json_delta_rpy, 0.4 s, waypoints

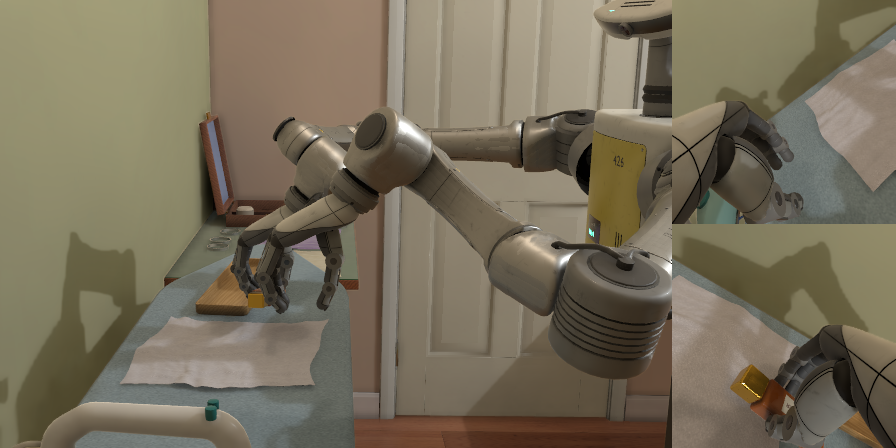R 687 -48 959, -1 0 -100, 97 -24 -1, 29, tips 15 28 134, 25 73 136, 7 73 136, -11 73 131. L 626 247 1037, 0 -1 -100, -100 8 0, 35, tips 14 -26 134, 25 -77 136, 6 -77 135, -11 -78 131. Base. Camera 641 1278 1367, -5 -97 -22, -100 5 1

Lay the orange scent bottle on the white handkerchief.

{"right": {"position": {"x": 41.3, "y": 82.7, "z": -15.3}, "rotation": {"roll": -0.1, "pitch": -0.8, "yaw": 5.9}, "grip": 0.14, "thumb": {"thumb_x": 1.0, "thumb_y": 17.0, "thumb_z": -4.1}, "index": {"index_x": -1.0, "index_y": -9.5, "index_z": -2.3}, "middle": {"middle_x": -0.4, "middle_y": -5.1, "middle_z": -1.6}, "ring": {"ring_x": 0.0, "ring_y": -2.1, "ring_z": -0.5}}, "left": {"position": {"x": 12.3, "y": -29.3, "z": -51.8}, "rotation": {"roll": -0.5, "pitch": -0.1, "yaw": -1.4}, "grip": 0.27, "thumb": {"thumb_x": 0.0, "thumb_y": -1.1, "thumb_z": -0.3}, "index": {"index_x": 0.0, "index_y": 3.7, "index_z": 0.0}, "middle": {"middle_x": 0.0, "middle_y": 3.5, "middle_z": 0.0}, "ring": {"ring_x": 0.0, "ring_y": 3.7, "ring_z": 0.0}}}
